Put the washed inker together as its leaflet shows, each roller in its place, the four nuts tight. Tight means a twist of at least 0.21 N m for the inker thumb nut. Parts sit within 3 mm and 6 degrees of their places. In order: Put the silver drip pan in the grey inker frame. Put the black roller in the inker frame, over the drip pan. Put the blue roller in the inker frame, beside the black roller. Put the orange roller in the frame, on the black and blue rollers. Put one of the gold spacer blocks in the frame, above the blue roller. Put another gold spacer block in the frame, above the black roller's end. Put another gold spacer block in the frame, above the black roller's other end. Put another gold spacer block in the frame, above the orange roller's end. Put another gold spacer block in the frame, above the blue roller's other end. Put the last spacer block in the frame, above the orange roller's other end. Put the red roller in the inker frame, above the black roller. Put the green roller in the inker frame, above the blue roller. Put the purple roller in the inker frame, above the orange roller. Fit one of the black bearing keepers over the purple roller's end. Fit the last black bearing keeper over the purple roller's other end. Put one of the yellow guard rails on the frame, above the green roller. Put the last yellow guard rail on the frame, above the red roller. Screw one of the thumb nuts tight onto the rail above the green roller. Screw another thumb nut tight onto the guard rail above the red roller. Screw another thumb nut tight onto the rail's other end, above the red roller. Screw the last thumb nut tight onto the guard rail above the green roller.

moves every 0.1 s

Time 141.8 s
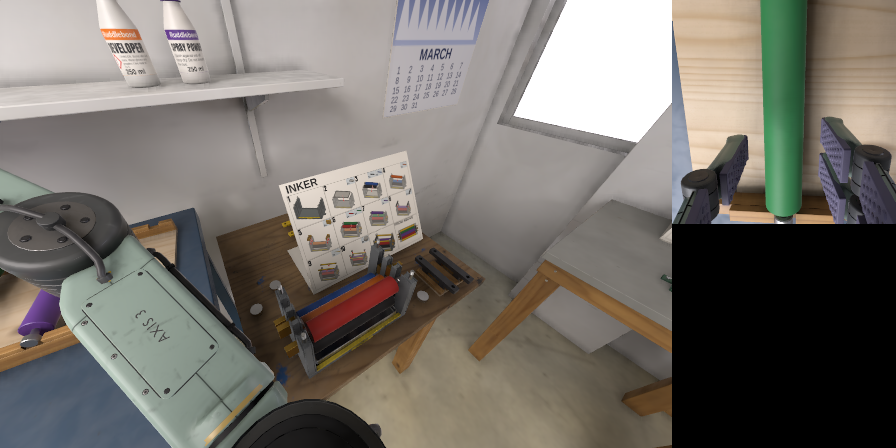C539 R340574294494600497588507546049e429543294 E485539

R499522500
R499525499
R498522500
R499515500
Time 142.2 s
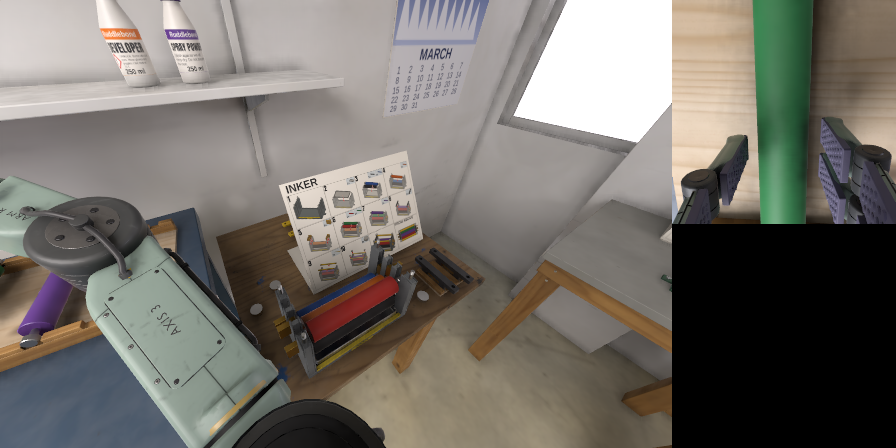C539 R339585294494600497588507546049e430548298 E485539

R500507500
R500502500
hold
hold
R500500500500500500460
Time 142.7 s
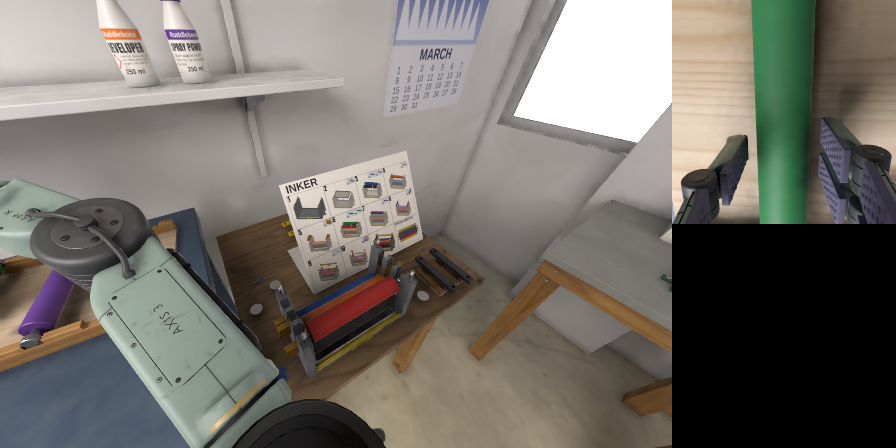C539 R339586294494600497588507546049e430548299 E485539

R500500500500500500460
R500500500500500500460
R500500500500500500460
R500500500500500500463
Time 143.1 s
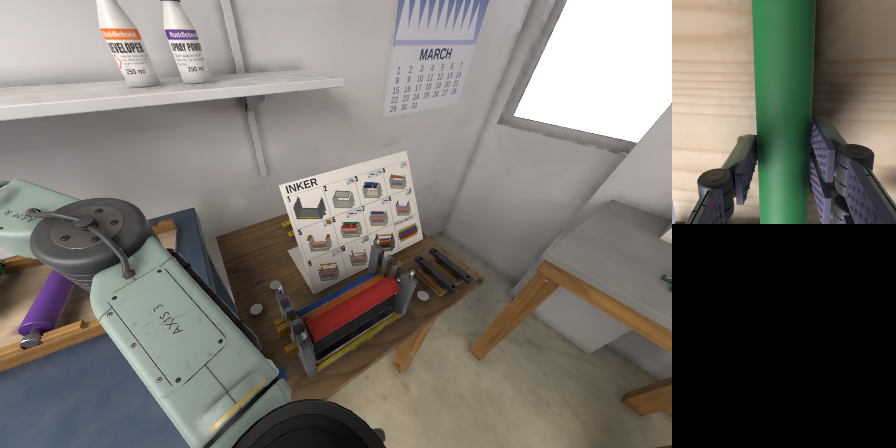C539 R339586294494600497588507546036e430548299 E485539

hold
R500498500
R500490500
R501479500
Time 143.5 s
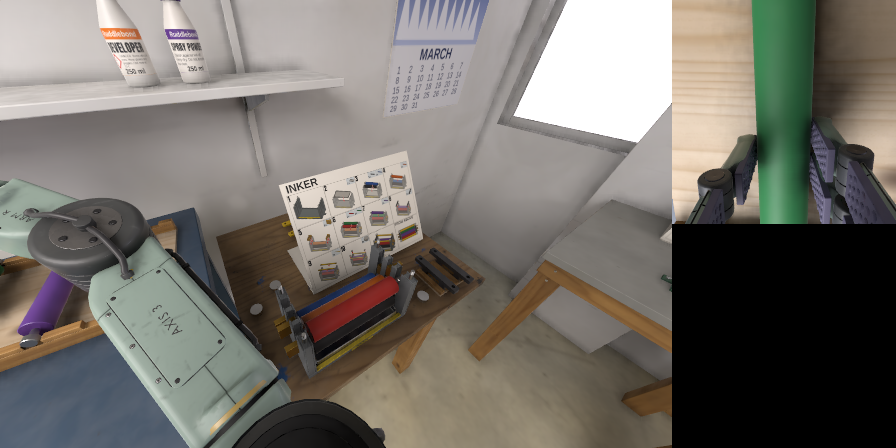C539 R339585294494600497588507546035e430548298 E485539

R504469500
R509465501501502501500
R521471504500506500500
R536479507500510499500
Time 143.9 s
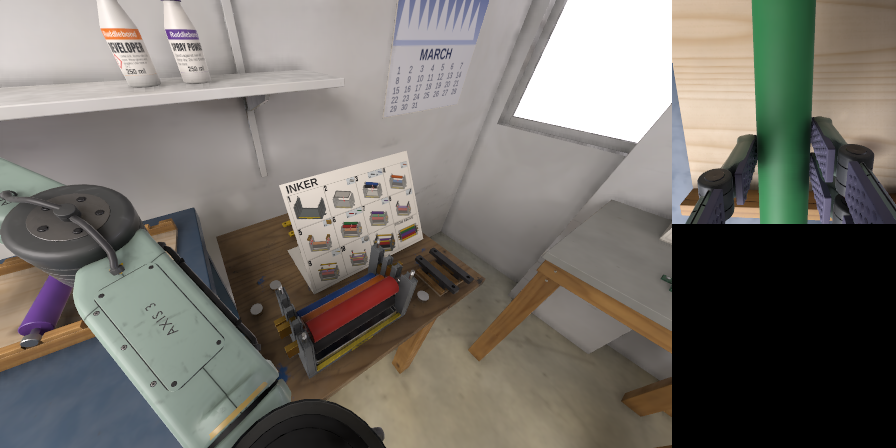C539 R344572295494600497590507543035e433542298 E485539

R548486509500513499500e544490537
R556489510500515499500
R560493510500516499500
R561497510500516499500
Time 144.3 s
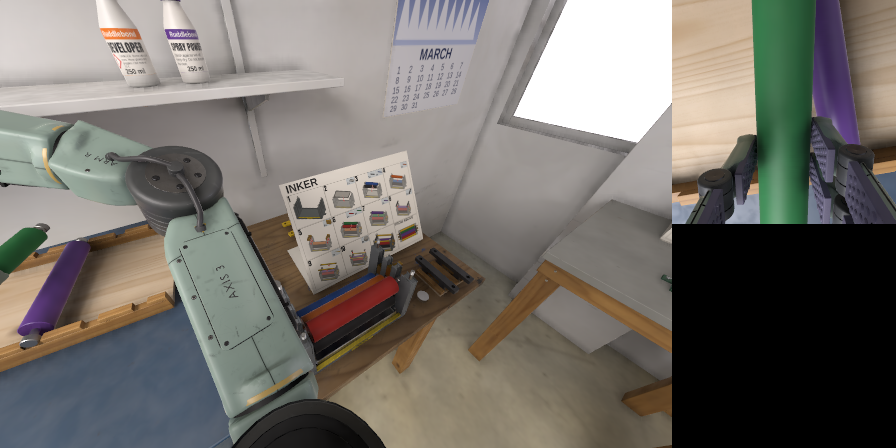C539 R363568299494600499597506525035e454537314 E485539

R560499511500516498500
R562500511499516498500
R561501510499516498500e557499516
R561502510500516498500
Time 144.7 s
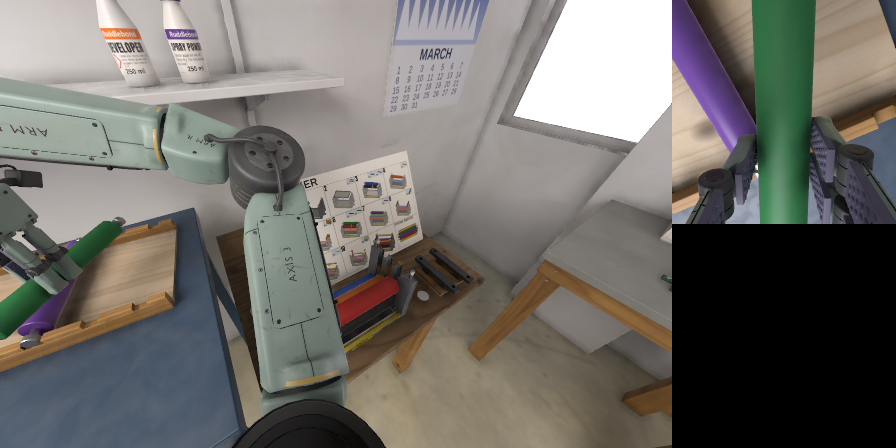C539 R392568304495600500600505499035e479535323 E485539

R561503511500517498500
R561503511499517499500
R562503511499517499500
R560502510499516498500e558506496
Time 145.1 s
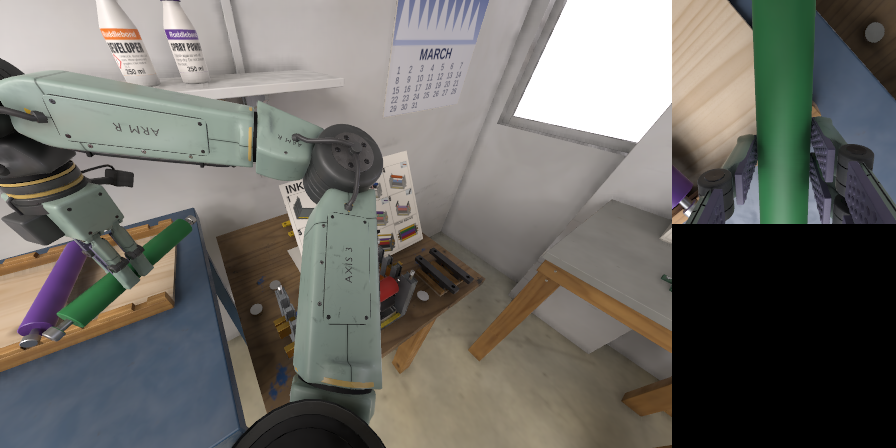C539 R414570308495600501597505477035e505535324 E485539

R561503510500516498500
R560503511500516498500
R562503511499517498500
R560502510499516499500e555514481
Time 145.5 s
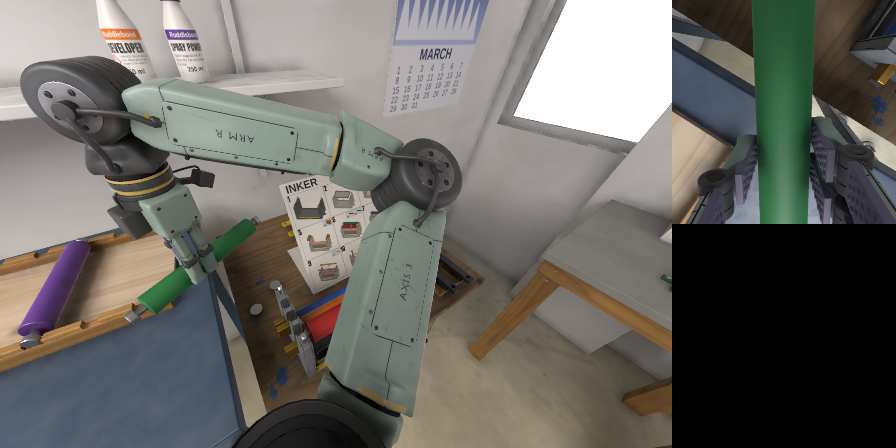C539 R440571313497600502589503455035e530538319 E485539

R562503511499516499500e555517477
R560503511500516498500e550515473
R560502510500516498500e550504460
R561502510499517499500e549501452
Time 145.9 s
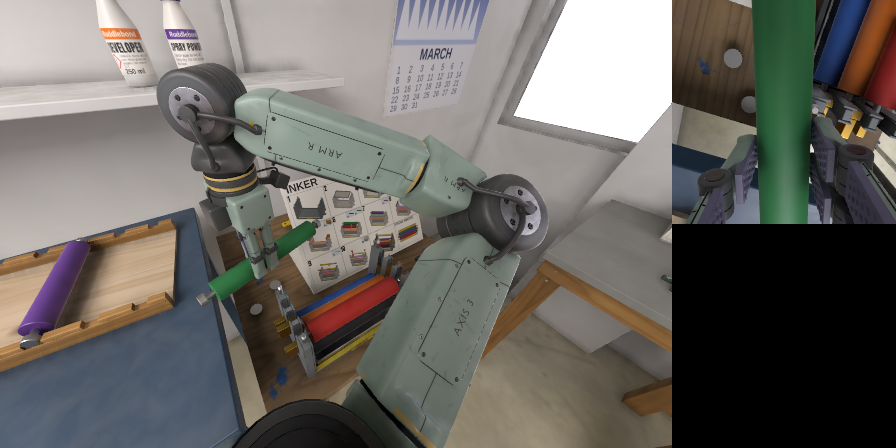C539 R469573318499600501574502432035e554544306 E485539

R560502510499516499500e543502451
R556503510500515499500e535500451
R545505508500513499500e526501460
R535509506500510499500e518498466
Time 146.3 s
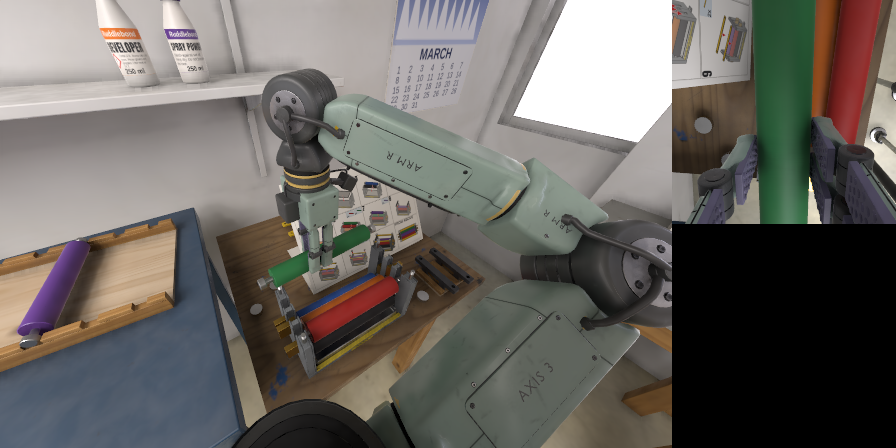C539 R492575322499600500557501418035e570545287 E485539

R521520504500505499500e511497474
R510530502500502499500e508503485
R503530500
R500521500
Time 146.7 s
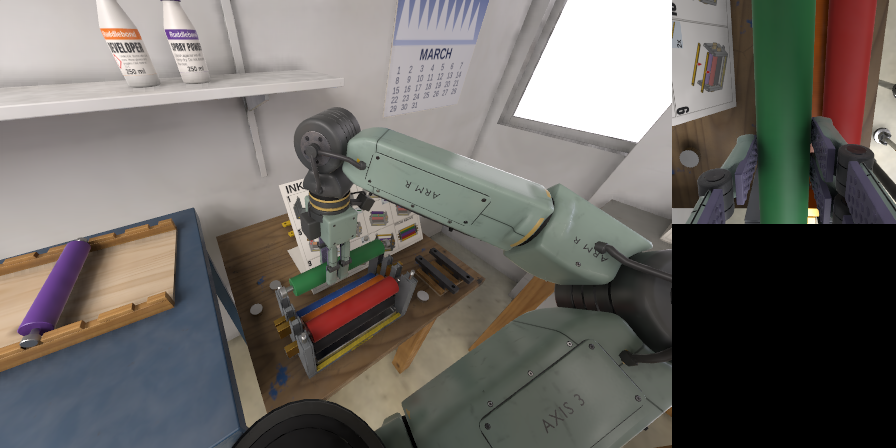C539 R498586323500600500553500415035e574547279 E485539

R499510500
R500502500
hold
hold
R500501500
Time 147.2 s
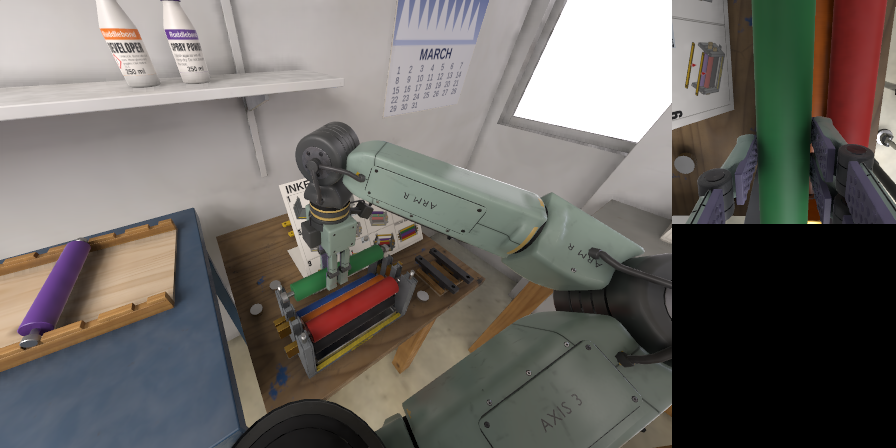C539 R498589323500600500553500415035e574549279 E485539

R500504500500501499500
R500505500
R500505500501500499500
R500505500
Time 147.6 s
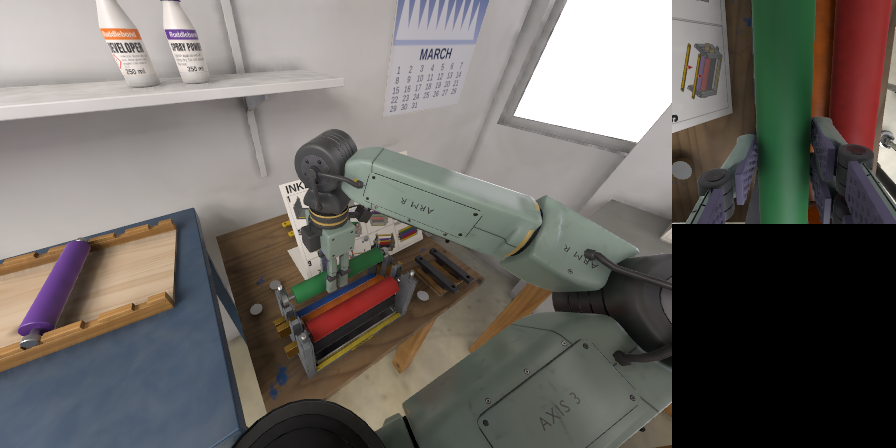C539 R498592323500600500552500415035e575549280 E485539

R500504499
R500502499
hold
hold
hold
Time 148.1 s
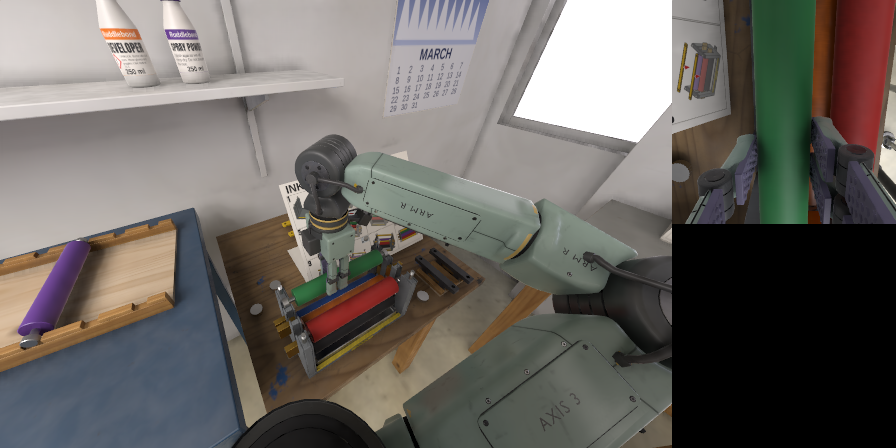C539 R498594323501600500552500415035e575550280 E485539

R500504500
R500510500
R500515500
R500517500
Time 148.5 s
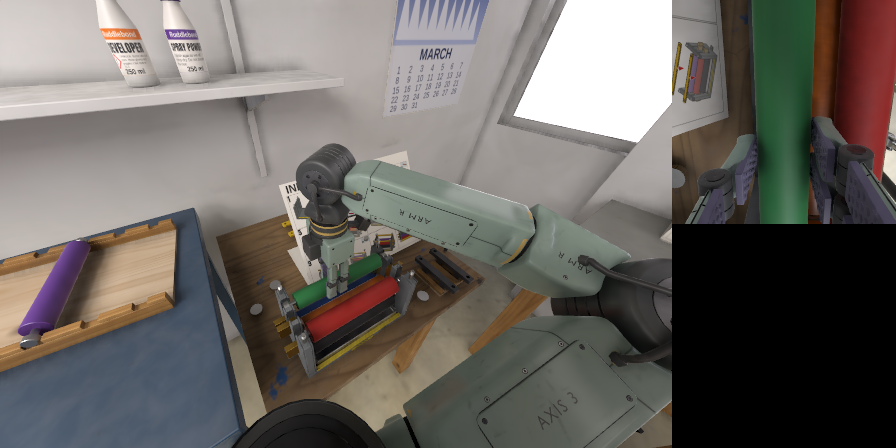C539 R498598323501600500552500415035e575551280 E485539

R500515500
R500511500
hold
R501500500
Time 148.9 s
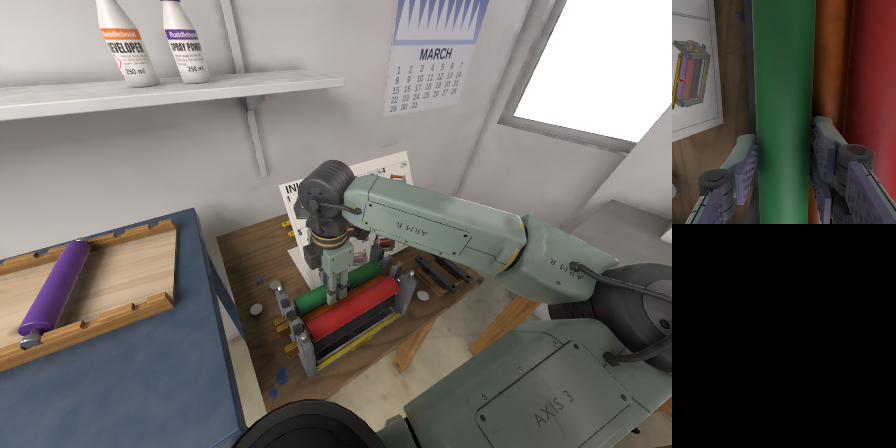C539 R498603323501600500552500415035e576553280 E485539

hold
hold
hold
R500500500500500500512
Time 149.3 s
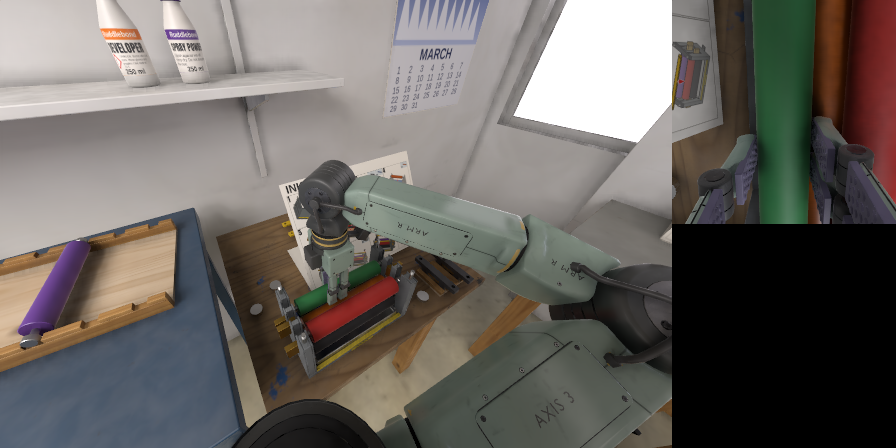C539 R498603323501600501552500415035e576554280 E485539

hold
hold
hold
R500498500
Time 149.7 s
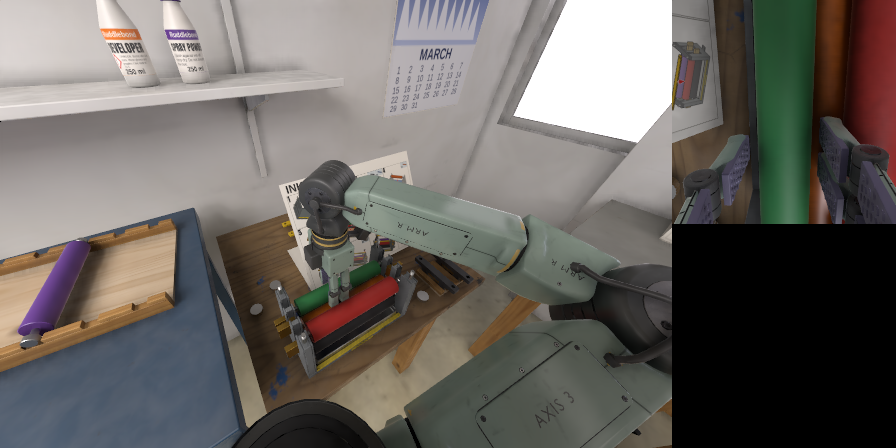C539 R498603323501600501552500415048e576554280 E485539

R500490500
R499480500
R496471499500499500500e495489503
R491466499499497500500
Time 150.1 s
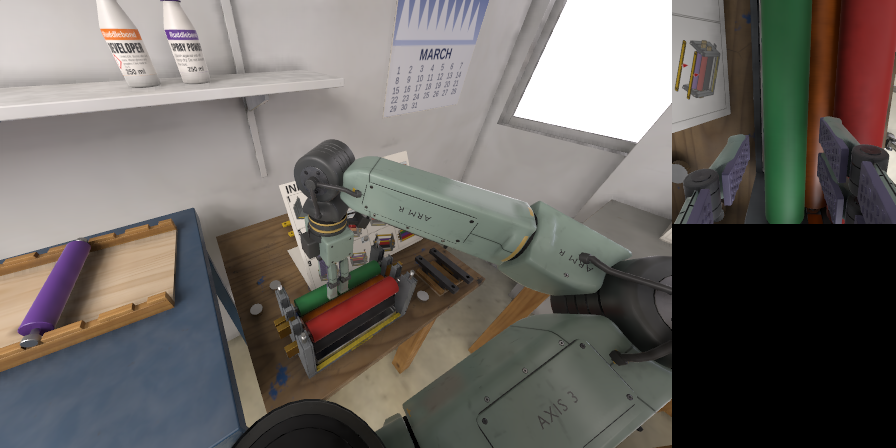C539 R497593323500600501553500415048e575550280 E485539

R478467499499493500500
R464471498500488500500
R453476497500484500500
R446478496500482500500
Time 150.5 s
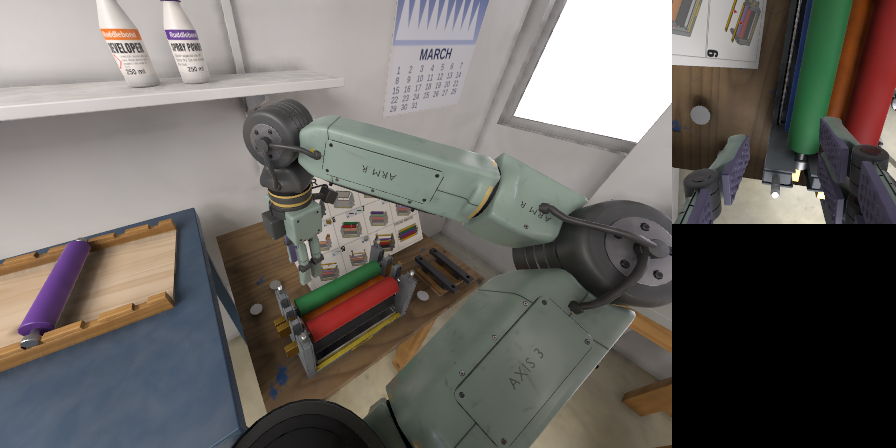C539 R481581322501600500568500427048e565541290 E485539

R441484495500481500500e458482541
R439492495500480501500e454491544
R440496496500480501500e450505549
R440496496500480501500e446505544
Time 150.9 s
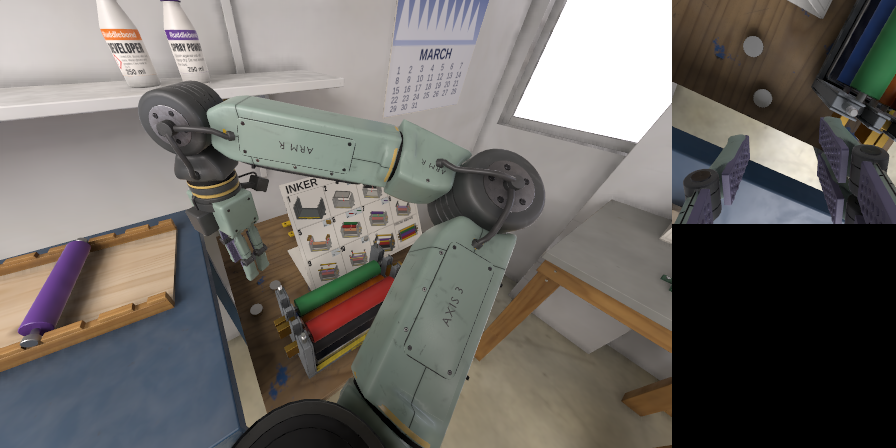C539 R458577320501600500585500447048e545537309 E485539

R440497496500480501500e444499534
R439496495500479501500e442494526
R440496496500480501500e442495520
R440496496500480501500e441497516
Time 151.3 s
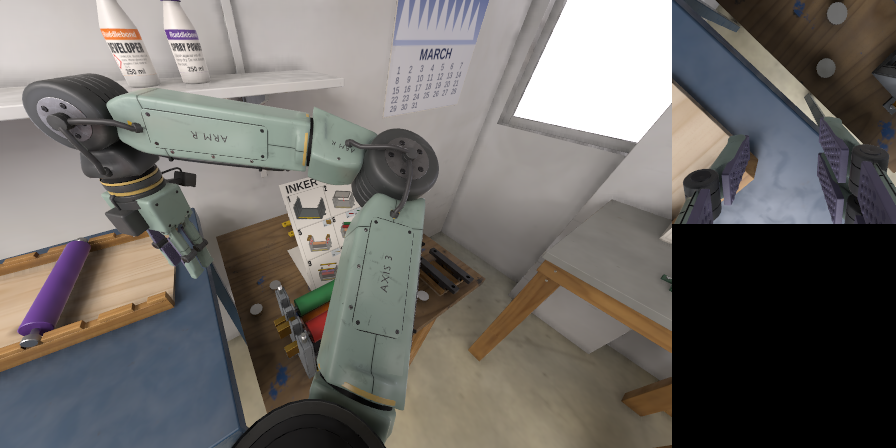C539 R429575318501600500598499478048e520535321 E485539

R440496496500480501500e440499512
R438496496501480501500e438501508
R440497497501480501500
R440497497500480501500
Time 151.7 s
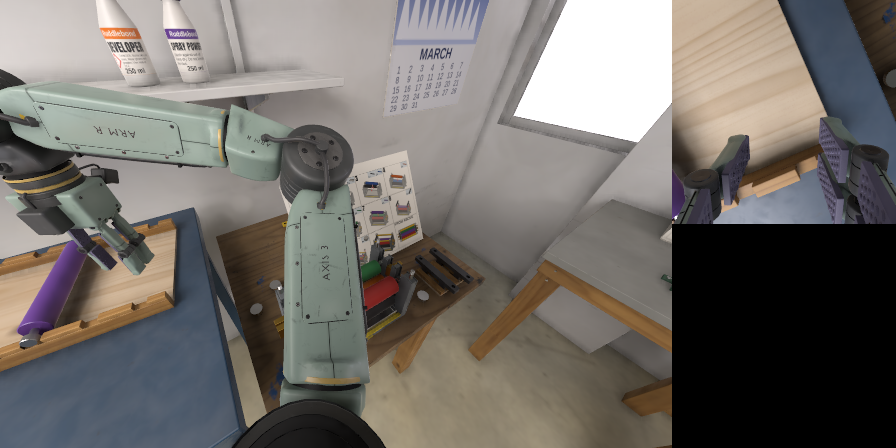C539 R406573316501600500600499504048e493535325 E485539

R440497496500480501500
R439497496501480501500
R443499497501481501500
R448501498501482501500
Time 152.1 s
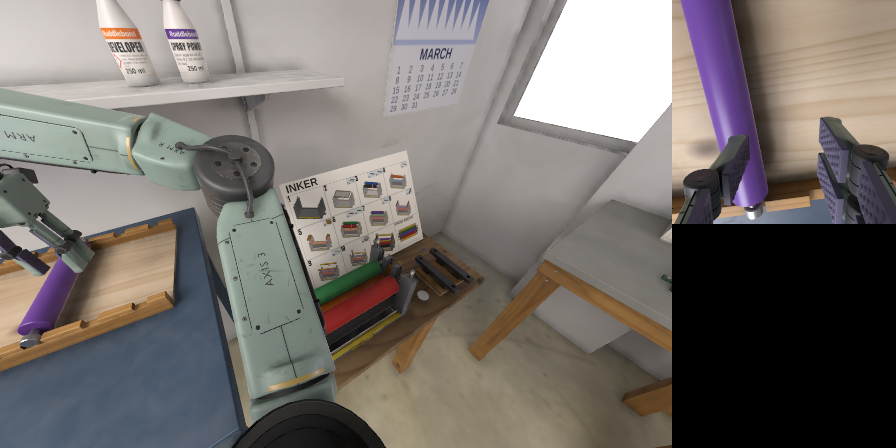C539 R378572313501600499593499536048e466537320 E485539

R461503499501486502500
R475504500501492502500
R488503502500496501500
hold
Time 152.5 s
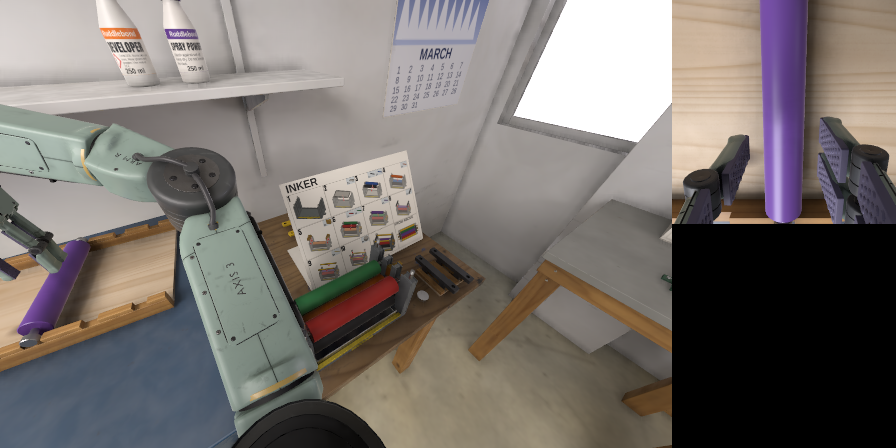C539 R368573313501600499588500547048e454539315 E485539

R500501501
hold
R500501500501500500504
R500507500
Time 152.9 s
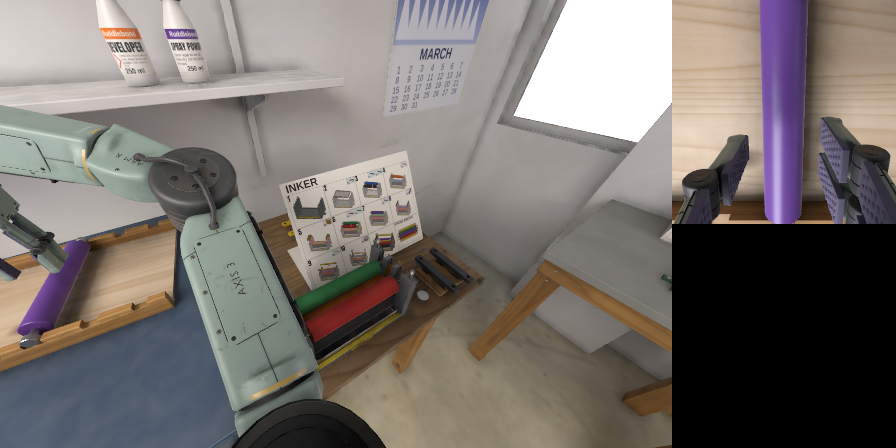C539 R368573313500600500588500547048e454539315 E485539

R500514500
R501522501
R500526501
R500522501
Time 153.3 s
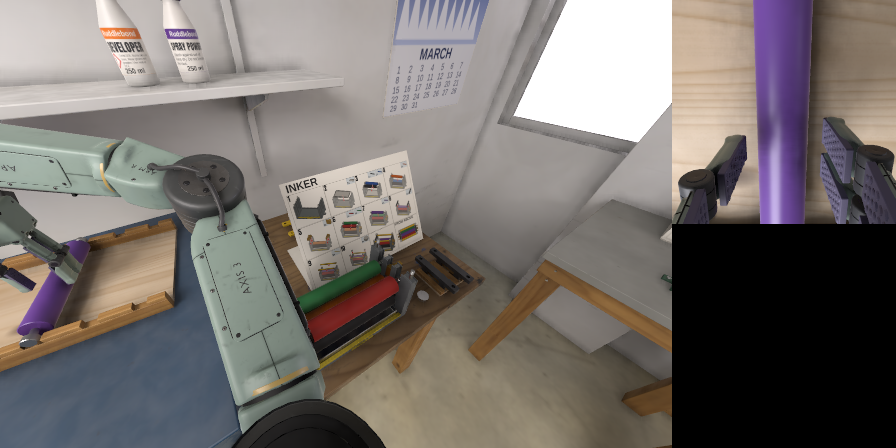C539 R369583313500600500588499547052e456543318 E485539

R500515500
R500507499
hold
hold
R500500500
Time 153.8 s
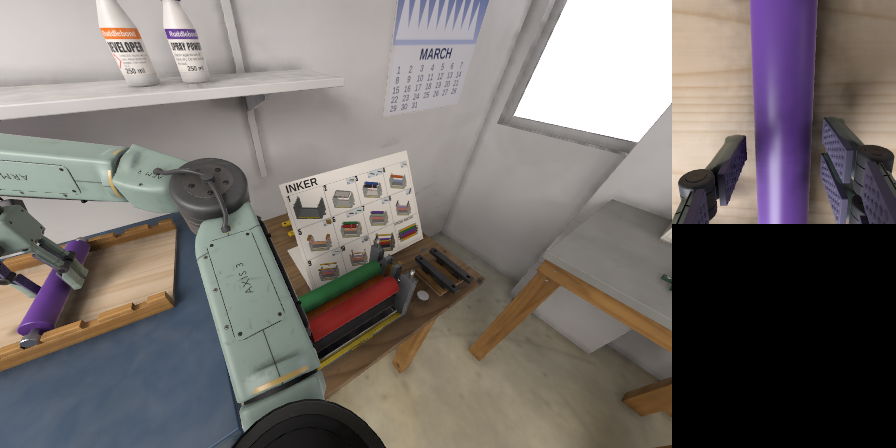C539 R369586313500600500588499547052e456544319 E485539

R500500500500500501460
R500500500500500501460
R500500500500500500460
R500500500500500500460
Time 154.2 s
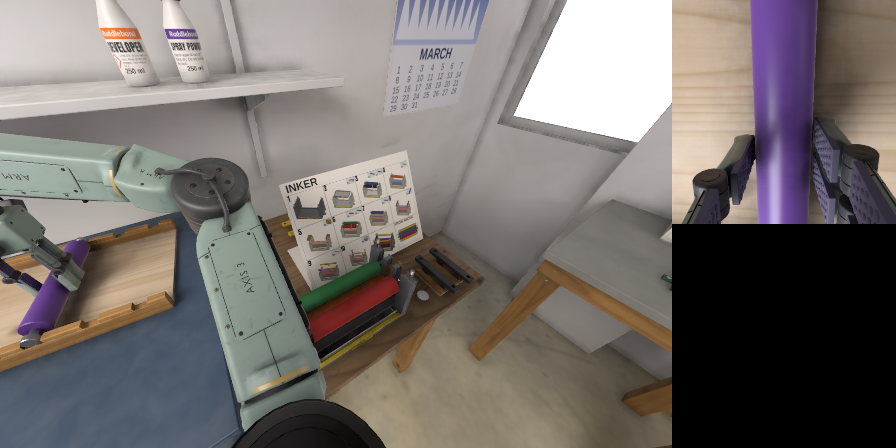C539 R368586313500600500588500547037e457544319 E485539

R500500500500500500460
hold
R500498500
R500490500
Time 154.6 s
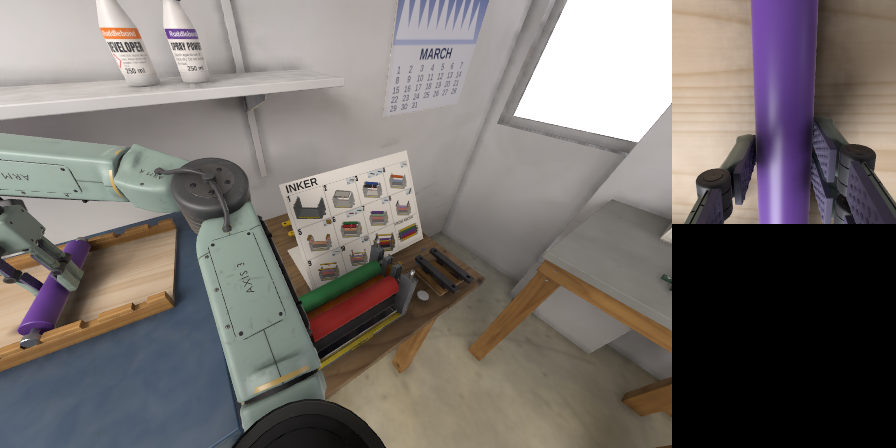C539 R369585313500600500588500547037e457544319 E485539

R501479500
R504470499500502500500
R509469500500503500500
R521478501500507500500
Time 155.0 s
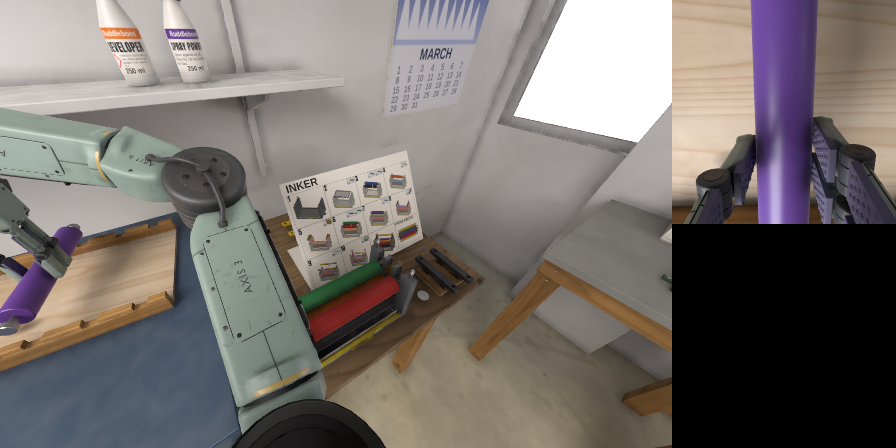C539 R371574313500600500590500544037e457540317 E485539

R535489502500511500500
R548496502500515500500e548495517
R558498502500518500500
R561499502500519499500
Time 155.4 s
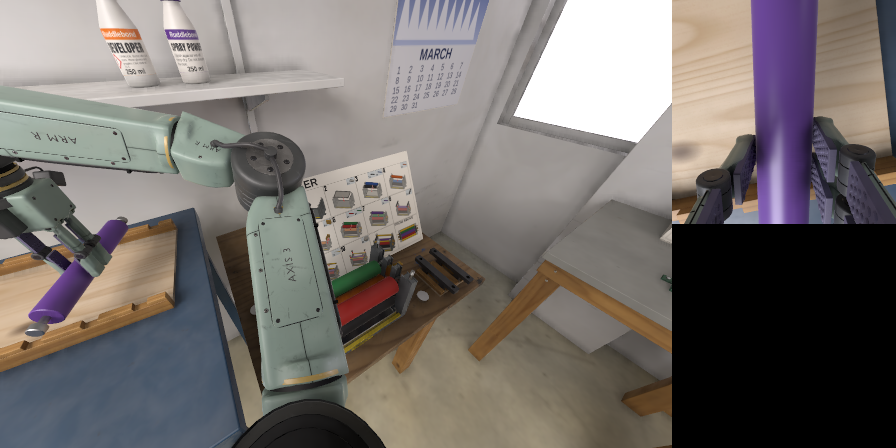C539 R393573314499600501598501521037e476537323 E485539

R562499502499519499500
R561499502499519499500
R561499502499519499500
R562498502500519499500e561500493
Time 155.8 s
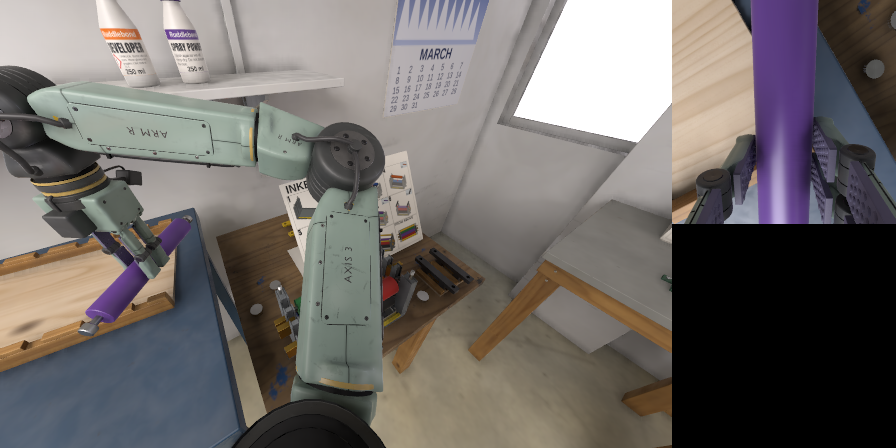C539 R419573315499600500600501493037e503534324 E485539

R563498502500520499500
R563499502499520499500
R562500502499520500500
R563500502500520500500
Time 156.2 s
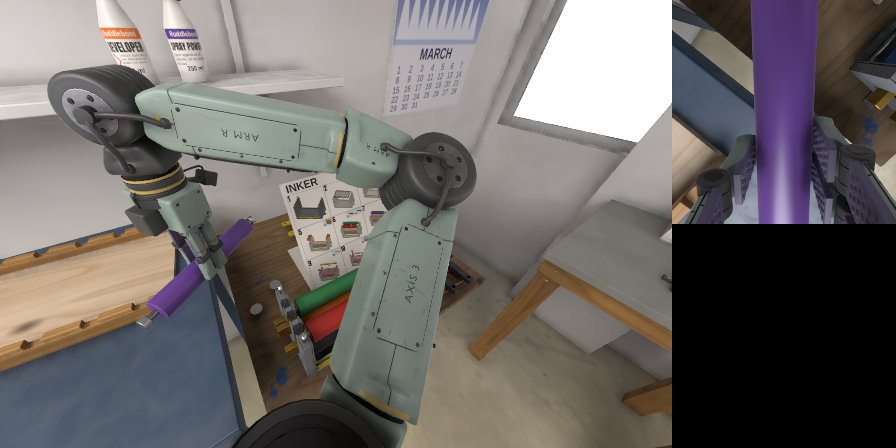C539 R445573316499600500594501465037e530535317 E485539

R563499502500520499500e557509472
R563499502499520499500e554513469
R562500502499519499500e551514465
R562500502500520499500e548515461
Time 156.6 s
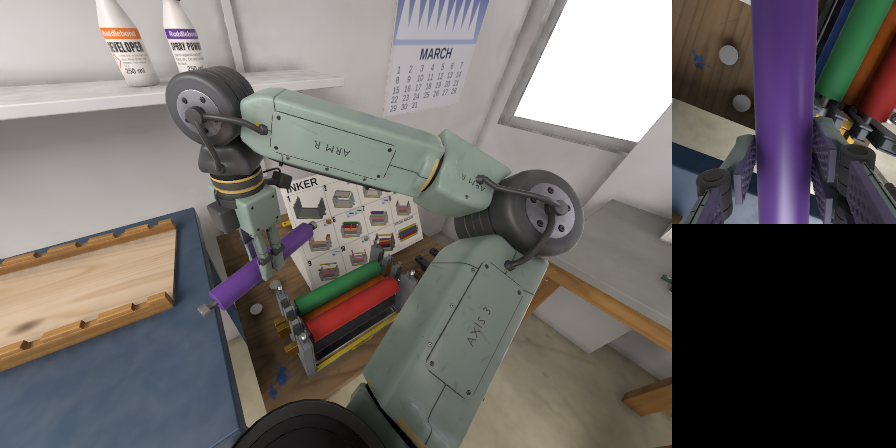C539 R471574317499600500580501439037e554540304 E485539

R562501502500520499500
R561501502500519500500e541507446
R558502502499518499500e535502443
R548504501500515499500e524500451
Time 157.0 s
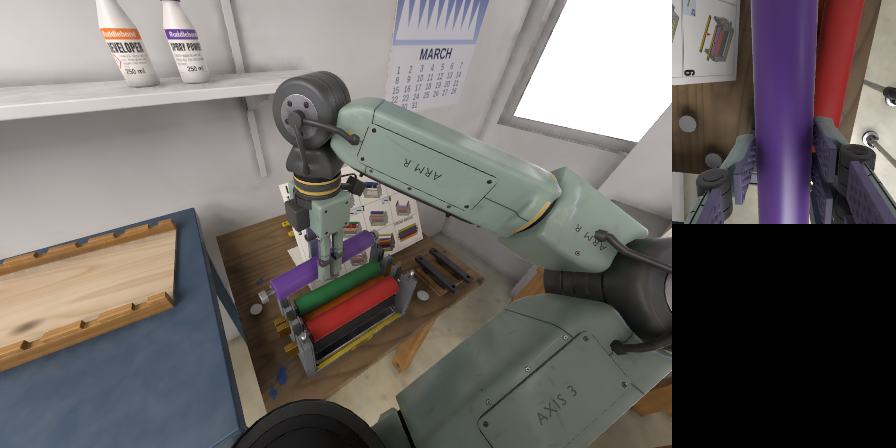C539 R497575318499600500560500420037e571545283 E485539

R534509501500511499500e515496459
R520520501500507499500e510500473
R510529501e508509488
R503529501
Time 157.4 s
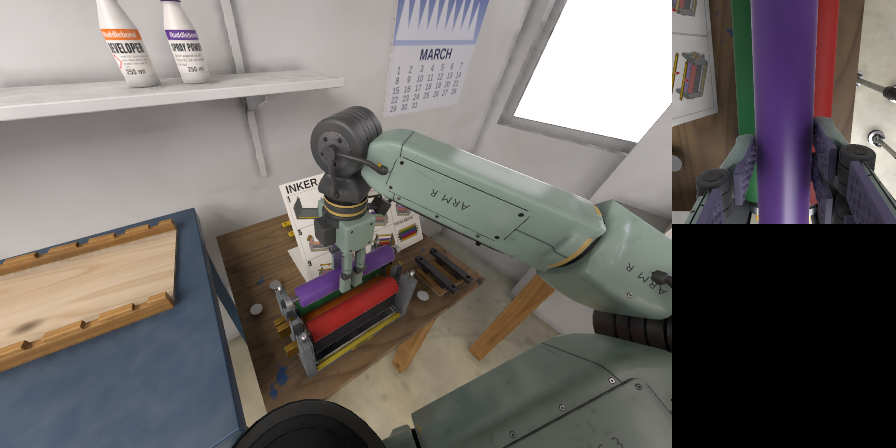C539 R504585318500600500553500415037e577547271 E485539

R500522500
R500511499
hold
hold
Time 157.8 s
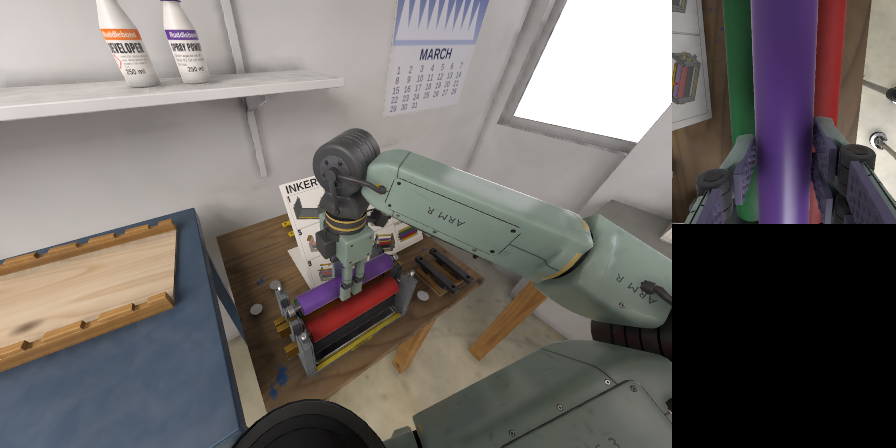C539 R504590318500600500553500415037e578549270 E485539

hold
R499501501
R499504501
R500505500
R500504500
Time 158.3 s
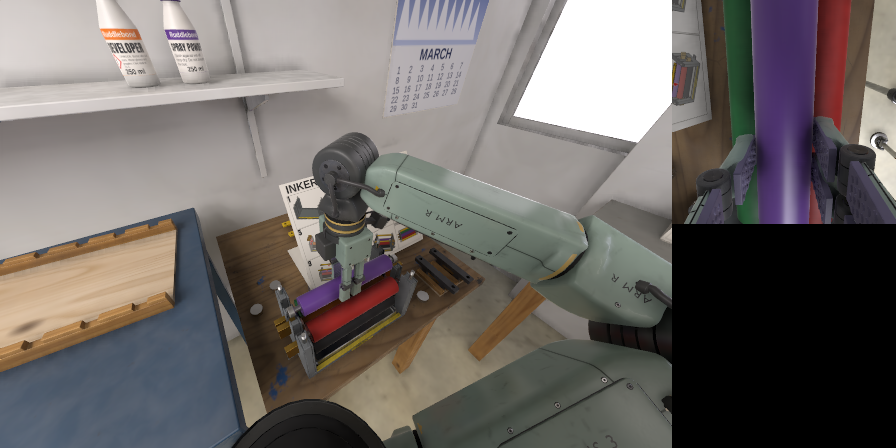C539 R504592318500600500553500415037e578550271 E485539

R500505500
R500505500
hold
hold
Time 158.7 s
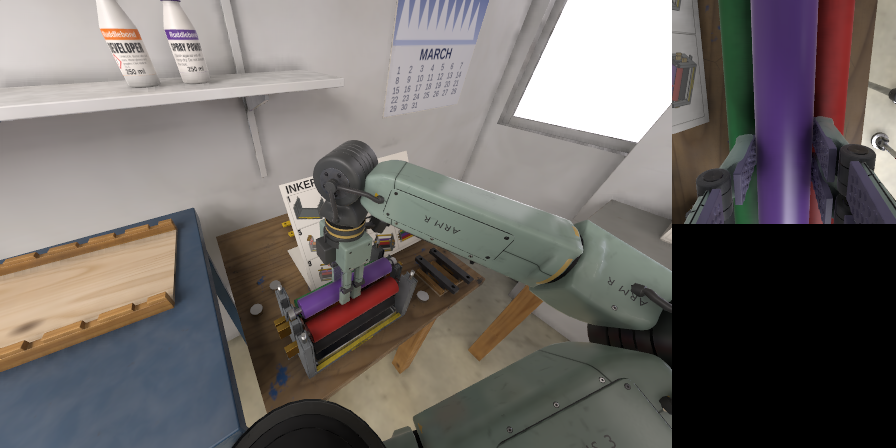C539 R504594318500600500553500415037e579551271 E485539

hold
R500502500
R500506500
R500507500
R500505500
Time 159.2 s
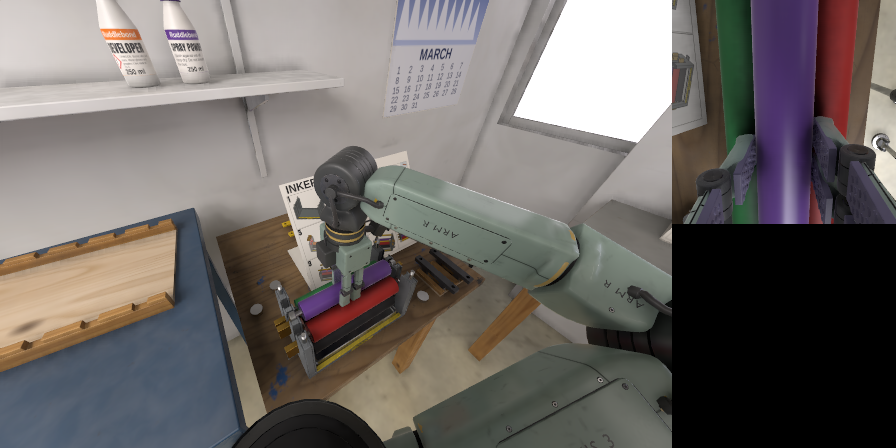C539 R504596318500600500553500415037e579552271 E485539

R500502500
hold
hold
R500500500500500500500
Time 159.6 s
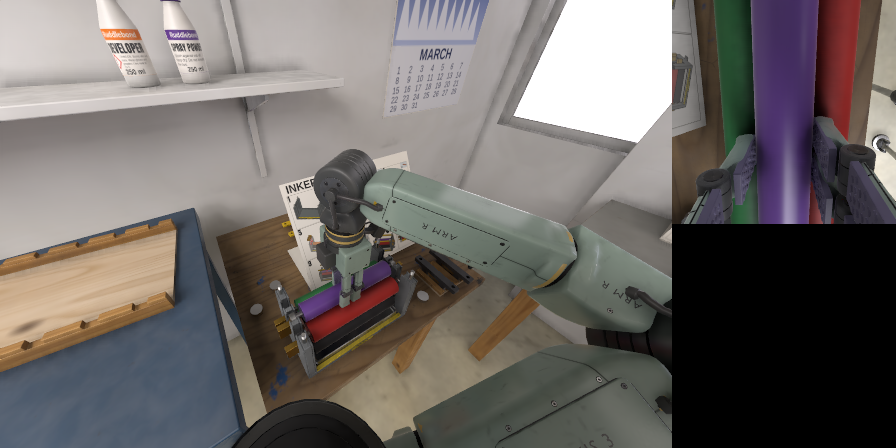C539 R504597319500600500553500415037e579552271 E485539

R500501500500500500510
R500501500500500500507
hold
hold
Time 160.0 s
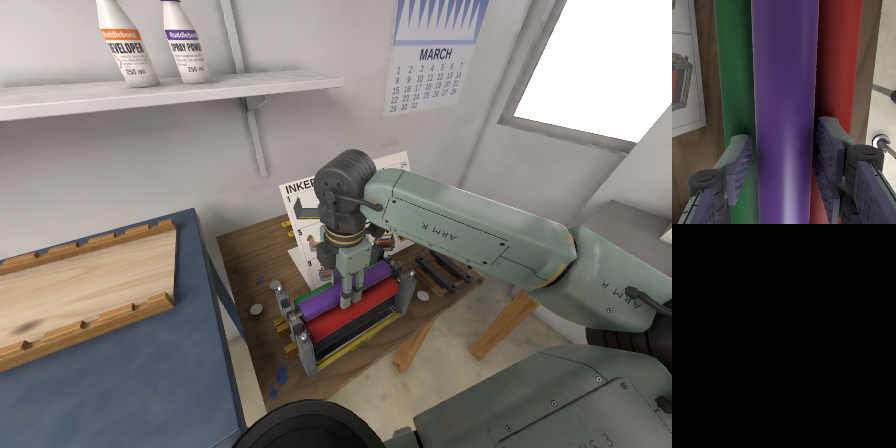C539 R504597319500600500553500415044e579552271 E485539

R500495499
R500487499
R501477500
R503470502500499500500
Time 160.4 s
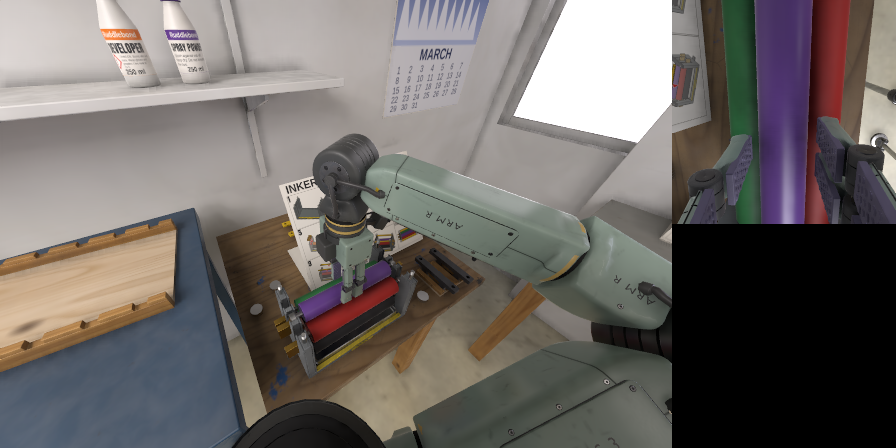C539 R504590318500600500553500415044e578550270 E485539

R509471506500495500500
R518479511500489500500e500496494
R530486518500482500500e502499489
R540489524500476500500e503499487
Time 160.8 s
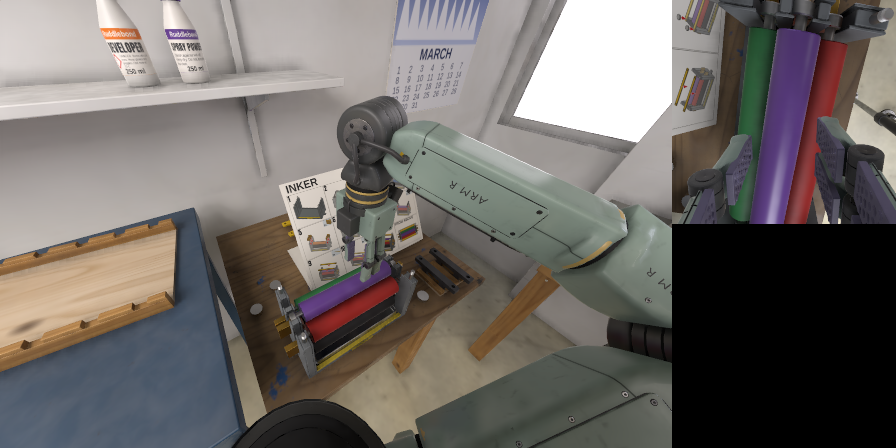C539 R514581324500600500569500427044e578547268 E485539

R546492527500472500500e502498488
R550495529500470499500e502499490
R550498529500470499500e501498492
R549500529500470499500e499495496
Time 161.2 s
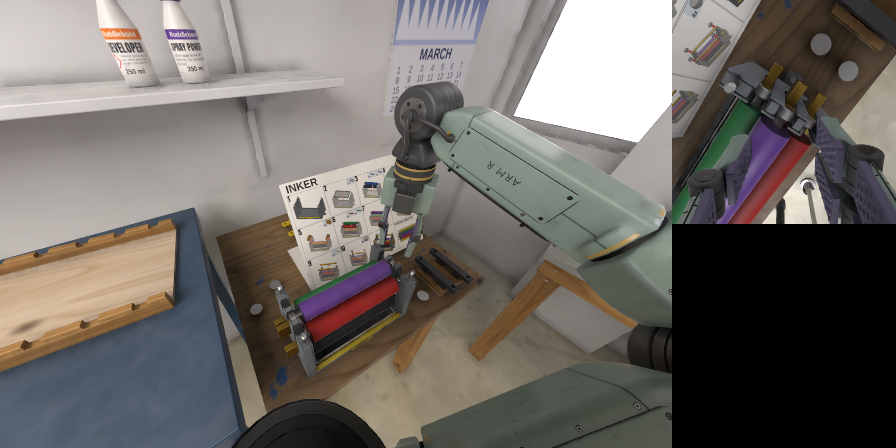C539 R535579337499600500593500464044e579547264 E485539

R547506528501471499500e500499499
R543516525501475499500e503509503
R541526524501476499500e502508503
R540532525501476499500e503512505
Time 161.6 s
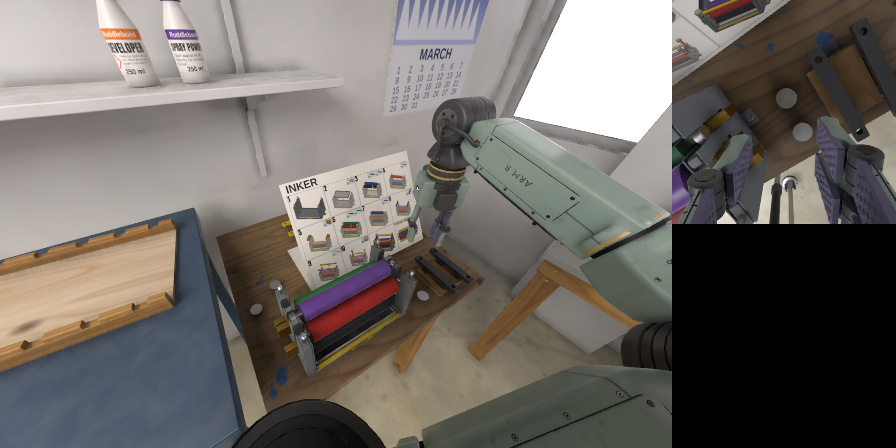C539 R551585346499600500600501497044e579549265 E485539

R540534524501476499500e504519509
R539535524501476500500
R538534523500477499500
R535532521501478499500
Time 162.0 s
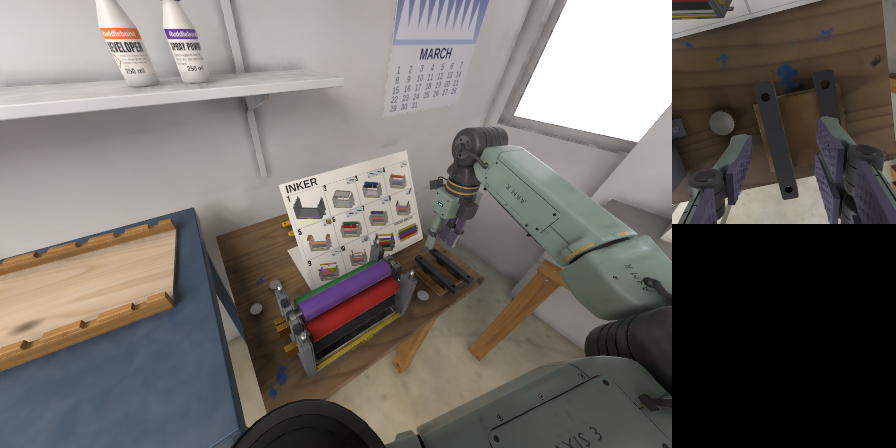C539 R570601358499600499594501535044e581558270 E485539

R530527518501481499500
R522520513501487499500
R512512508501493499500
hold
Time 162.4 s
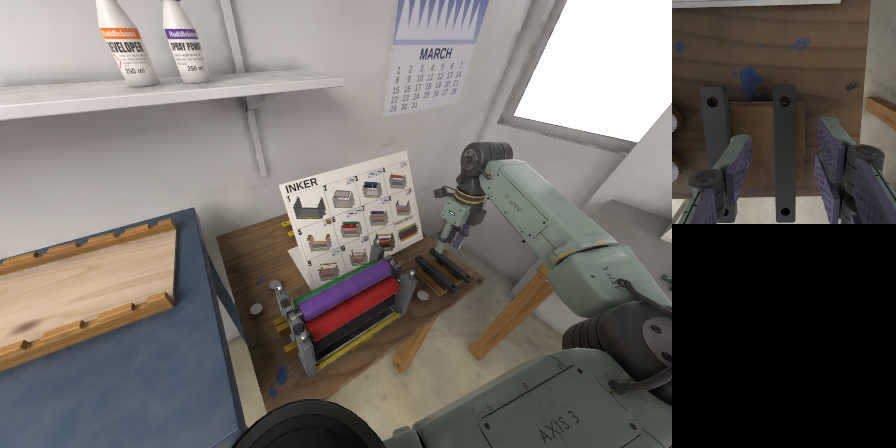C539 R578608362499600500586501551044e581563273 E485539

R500501501500499499500
hold
hold
R500506500500500500490
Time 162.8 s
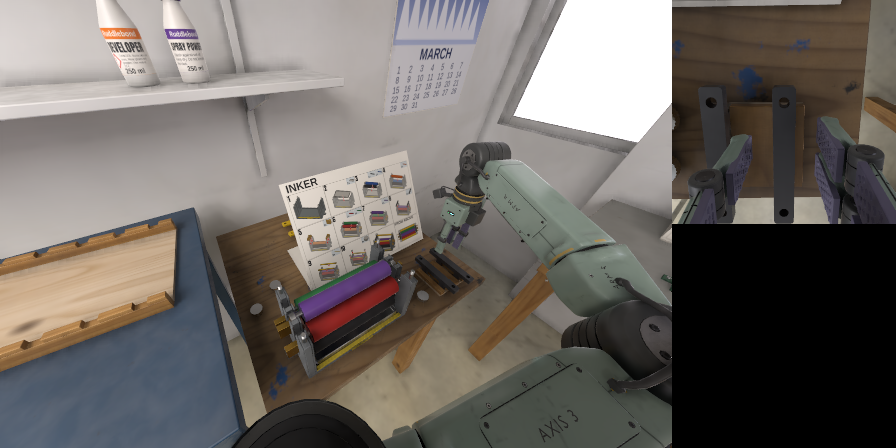C539 R577608362500600500586500551044e581563274 E485539

R500512500
R500518500
R500520500
R500517500
